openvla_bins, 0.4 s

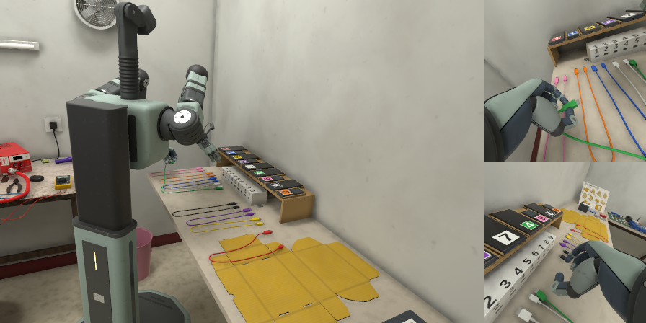R -111 -2 1466, 39 78 49, 43 32 -84, 14, tips 14 21 91, 14 58 91, 5 37 62, -9 34 55. L -356 10 1609, 31 95 -2, -65 20 -74, 3, tips 15 -27 90, 15 -48 91, 6 -38 52, -9 -36 47. Base. Camera 647, 8 -94 -33

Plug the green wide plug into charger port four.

112 186 159 127 156 138 45 128 128 128 128 128 128 128 128 128 128 128 128 127 128 129 128 126 127 0 128 128 128 128 128 128 128 128 128 128 128 128 128 128 128
